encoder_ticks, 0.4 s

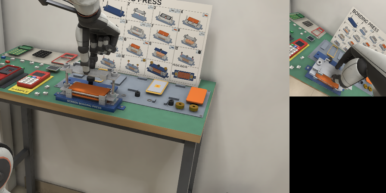R joints 7 -14 116 -2 49 -27, 553 -6 122, 0 4 -100, 100 4 0, 12, tips 21 43 177, 22 89 179, 9 64 89, -14 61 80, -31 59 72. Torso joints 309. Base. Camera -388 -464 523, 87 25 -43, 32 -94 9
2126,1891,3365,2028,2605,1738,12,21,43,177,22,89,179,9,64,89,-14,61,80,-31,59,72,309,0,0,2048

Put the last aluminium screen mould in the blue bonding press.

2128,1894,3372,2040,2596,1734,0,24,74,167,26,60,169,9,63,90,-15,61,80,-30,58,73,309,0,0,2048
